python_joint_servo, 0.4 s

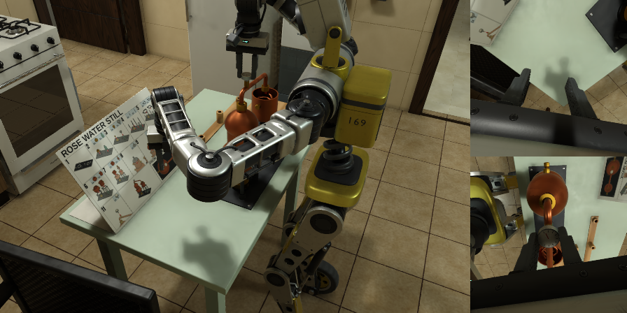R joints 122 7 -78 102 -56 97 3, 264 41 412, 1 0 -100, 99 13 1, 30. L joints 94 70 -89 117 -87 94 -17, 379 300 232, 0 0 -100, -90 -44 0, 54. Torso joints 457. Base. Camera -114 1033 945, 30 -72 -62, -92 -39 0
right.servo_j([2.131, 0.130, -1.359, 1.788, -0.970, 1.696, 0.055])
right.gripper.move(0.030)
left.servo_j([1.641, 1.228, -1.548, 2.045, -1.511, 1.639, -0.294])
left.gripper.move(0.054)
torso.move(0.457)
base.move(0.000, 0.000, 0.000)

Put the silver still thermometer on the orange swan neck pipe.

right.servo_j([2.135, 0.125, -1.360, 1.784, -0.970, 1.701, 0.055])
right.gripper.move(0.052)
